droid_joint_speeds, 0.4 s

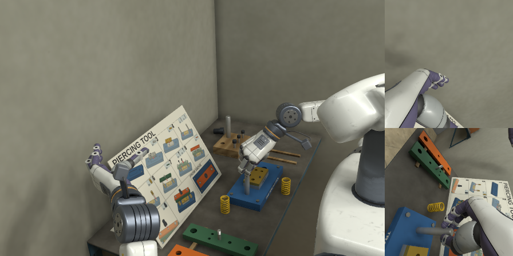R joints 57 101 -60 126 109 -43 -61, 429 -357 942, 41 -14 -90, 31 95 0, 8, tips 14 34 124, 23 57 125, 6 58 126, -10 43 56, -22 42 51. L joints 46 26 -24 120 36 -49 113, 586 46 1196, 28 -95 13, -96 -28 2, 96, tips 15 12 123, 21 -106 124, 4 -106 125, -13 -107 122, -28 -104 102. Torso joints 617. Base. Camera 43 628 1632, 46 -77 -45, -87 -48 -6

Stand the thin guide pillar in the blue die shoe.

[0.01, 0.00, 0.02, 0.01, 0.01, -0.02, 0.01, 0.87, 0.002, -0.040, 0.010, 0.002, 0.020, 0.004, 0.001, 0.027, 0.007, 0.000, 0.000, 0.000, 0.000, 0.000, 0.000, 0.00, 0.00, 0.00, 0.00, 0.00, 0.00, 0.00, 0.00, 0.000, 0.000, 0.000, 0.000, 0.000, 0.000, 0.000, 0.000, 0.000, 0.000, 0.000, 0.000, 0.000, 0.000, 0.000, 0.000, 0.000, 0.000, 0.000]
